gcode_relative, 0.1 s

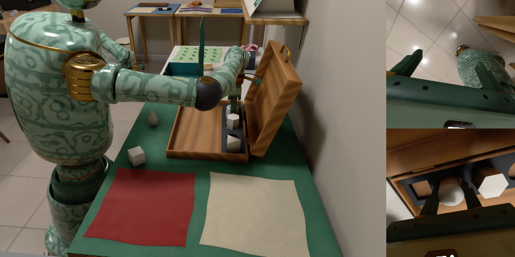R 612 -181 828, 0 -1 -100, -49 -87 1, 46. L 310 363 714, 0 0 -100, 0 -100 0, 110. Base. Camera 110 -955 1360, 32 76 -56, 92 -40 -1

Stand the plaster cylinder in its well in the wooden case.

T1 G91 G1 X0.4 Y0.1 Z-0.6 A0.1 B0.2 C0.0 S40.0
T2 G91 G1 X1.7 Y-2.8 Z5.3 A0.0 B0.0 C-0.8 S110.0
